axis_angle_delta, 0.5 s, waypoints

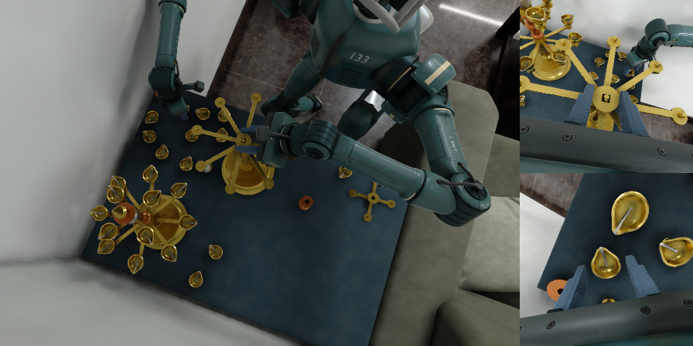R 496 -267 42, 0 -1 -100, 32 95 -1, 54. L 463 24 329, 42 -64 -64, -84 -54 0, 34. Base. Camera 596 225 1120, -13 -15 -98, -74 68 0

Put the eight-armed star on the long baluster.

right position: 0.0 0.0 -1.4; rotation: 0.23 -0.96 0.12 0.1
left position: 0.0 0.0 -10.3; rotation: -0.24 -0.85 -0.47 0.1; gripper: 0.0
base: 0.0 0.0 0.0
